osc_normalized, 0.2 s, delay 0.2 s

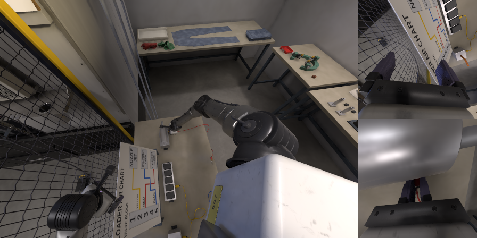R 415 -430 55, 31 0 -95, 52 -84 17, 14. L 432 67 466, 11 -15 -98, -98 14 -13, 94. Base. Camera 185 -61 1024, 19 -46 -87, -92 -39 0

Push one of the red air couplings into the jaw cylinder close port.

[-0.008, -0.005, -0.002, 0.000, 0.000, 0.000, 1.00, 0.000, 0.000, 0.000, 0.000, 0.000, 0.000, -1.00, 0.000, 0.000, 0.000]
